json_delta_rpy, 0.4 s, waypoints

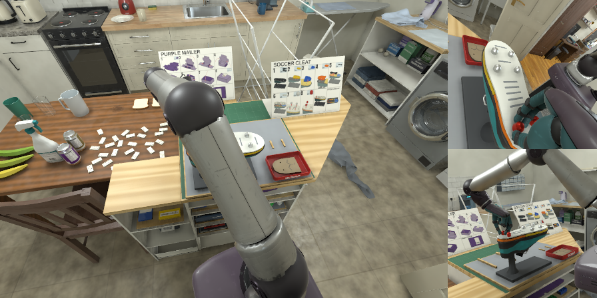R 536 66 230, 0 -1 -100, -80 -60 1, 10, tips 15 34 124, 24 59 126, 6 59 125, -10 43 55, -22 42 50. Base. Camera 17 130 770, 62 -21 -76, -31 -95 0

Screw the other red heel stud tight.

{"arm": {"position": {"x": 0.5, "y": -0.1, "z": 1.1}, "rotation": {"roll": 0.4, "pitch": -0.1, "yaw": 13.4}, "grip": 0.23, "thumb": {"thumb_x": -0.2, "thumb_y": -6.6, "thumb_z": 0.2}, "index": {"index_x": 0.2, "index_y": 7.2, "index_z": -0.2}, "middle": {"middle_x": 0.0, "middle_y": 6.8, "middle_z": 0.3}, "ring": {"ring_x": 0.0, "ring_y": -1.0, "ring_z": 2.0}, "little": {"little_x": 0.7, "little_y": -0.8, "little_z": 0.9}}, "base": {"forward": 0.0, "left": 0.2, "turn_left": 0.0}}
